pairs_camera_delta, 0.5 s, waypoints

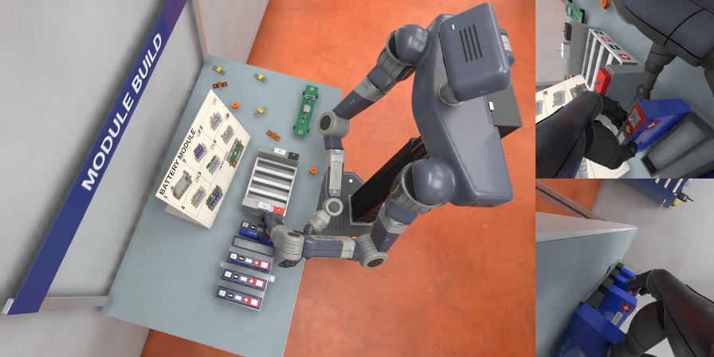R 46 249 1165, -98 17 14, 13 96 -25, 96, tips 16 -10 123, 21 106 124, 4 106 125, -13 107 122, -28 104 102. L -23 186 1163, -63 34 70, -23 78 -58, 21, tips 15 -27 124, 23 -64 126, 6 -63 125, -10 -40 62, -21 -39 56. Base. Camera 1244, 5 -33 -94

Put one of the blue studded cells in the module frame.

R: position x=+0 y=+0 z=+0 thumb thumb_x=+0 thumb_y=+1 thumb_z=+0 index index_x=+0 index_y=+0 index_z=+0 ring ring_x=+0 ring_y=+0 ring_z=+0 | L: position x=+1 y=-4 z=-9 rotation rx=-0.1 ry=-0.1 rz=+0.0 grip=-14 thumb thumb_x=+3 thumb_y=-33 thumb_z=-13 index index_x=-2 index_y=+19 index_z=-7 middle middle_x=-1 middle_y=+15 middle_z=-7 ring ring_x=+0 ring_y=-1 ring_z=-5 little little_x=+0 little_y=-1 little_z=-4 | base forward=+0 left=+0 turn_left=+0.0
